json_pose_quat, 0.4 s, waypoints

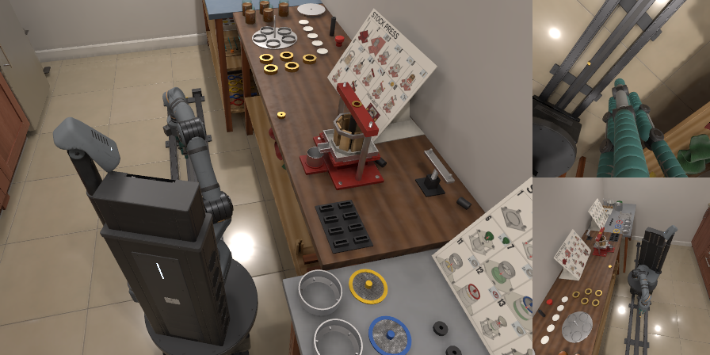R 571 219 470, 1 0 -100, 95 30 1, 21. Base. Camera -630 -391 1648, 68 14 -72, 19 -98 -1
{"arm": {"position": [0.571, 0.219, 0.470], "rotation": [0.003, 0.592, 0.806, 0.004], "gripper": 0.021}, "base": [0.000, 0.000, 0.000]}

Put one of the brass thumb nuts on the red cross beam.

{"arm": {"position": [0.535, 0.217, 0.394], "rotation": [0.000, 0.759, 0.651, 0.003], "gripper": 0.045}}
